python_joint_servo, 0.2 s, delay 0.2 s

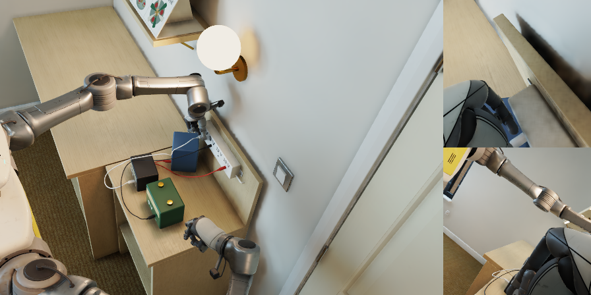R joints 76 71 -102 98 -5 55 68, 521 -162 1016, -17 47 -87, -14 86 49, 0, tips 22 48 87, 19 51 134, 6 47 80, -11 43 71. L joints 79 38 -68 44 -111 86 -71, 807 228 973, 10 -38 -92, -11 -92 37, 9, tips 17 -33 122, 18 -70 122, 7 -47 71, -11 -45 63. Torso joints 751. Base. Camera 125 -706 2153, 45 52 -73, 83 -54 13
right.servo_j([1.320, 1.235, -1.788, 1.713, -0.093, 0.962, 1.191])
right.gripper.move(0.000)
right.move_thumb(0.022, 0.048, 0.087)
right.move_index(0.019, 0.051, 0.134)
right.move_middle(0.006, 0.047, 0.080)
right.move_ring(-0.011, 0.043, 0.071)
left.servo_j([1.380, 0.659, -1.191, 0.762, -1.930, 1.496, -1.241])
left.gripper.move(0.009)
left.move_thumb(0.017, -0.033, 0.122)
left.move_index(0.018, -0.070, 0.122)
left.move_middle(0.007, -0.047, 0.071)
left.move_ring(-0.011, -0.045, 0.063)
torso.move(0.751)
base.move(0.000, 0.000, 0.000)

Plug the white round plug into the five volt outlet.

right.move_index(0.018, 0.051, 0.135)
left.servo_j([1.383, 0.650, -1.191, 0.743, -1.931, 1.492, -1.251])
left.gripper.move(0.013)
left.move_thumb(0.017, -0.030, 0.122)
left.move_index(0.018, -0.071, 0.123)
left.move_middle(0.007, -0.047, 0.078)
left.move_ring(-0.011, -0.044, 0.070)
